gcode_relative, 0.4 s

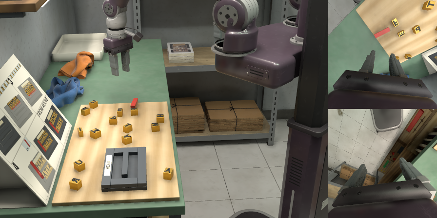R 330 -116 200, 0 0 -100, 0 100 0, 94. L 472 297 148, -1 -1 -100, -7 100 -1, 41. Base. Camera -659 1137 675, 66 -61 -44, -69 -73 -2

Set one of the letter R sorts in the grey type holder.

T1 G91 G1 X-0.1 Y0.3 Z0.1
T2 G91 G1 X19.2 Y90.1 Z-52.0 A-0.1 B0.0 C3.0 S40.8
